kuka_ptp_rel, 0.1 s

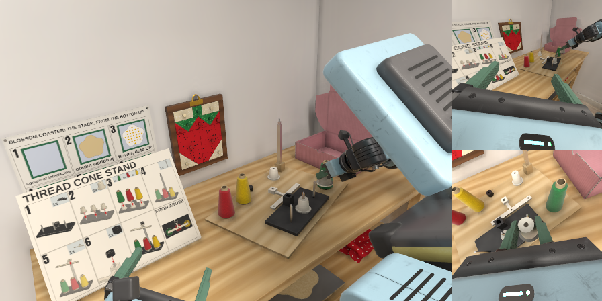R joints 126 44 -89 122 -137 89 87, 589 -195 138, 75 -13 -65, -17 -99 0, 34. L joints 21 48 57 122 120 -69 132, 405 425 265, 72 -69 -7, -68 -68 -27, 110. Torso joints 301. Base. Camera 25 543 633, 77 -49 -40, -56 -82 -8

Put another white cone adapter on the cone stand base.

R: PTP_REL {A1 -0.42, A2 -0.34, A3 0.06, A4 -2.04, A5 -0.28, A6 -1.27, A7 -1.13}
R: GRIP(0.0)
L: PTP_REL {A1 -0.02, A2 -0.04, A3 -0.05, A4 0.01, A5 -0.03, A6 0.01, A7 -0.04}
